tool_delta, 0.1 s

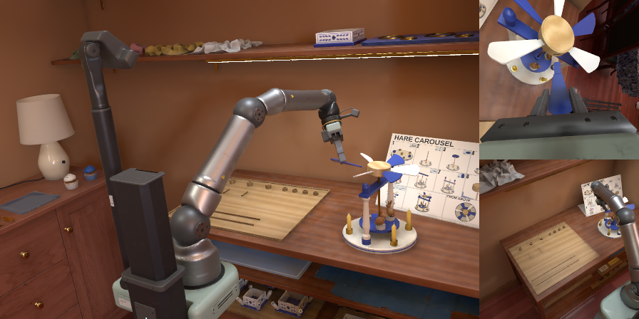R 304 531 1483, 14 85 -51, -20 -48 -85, 38. Camera 1594, -3 32 95, 100 10 0

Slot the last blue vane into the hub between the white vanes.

R504500500499500501490
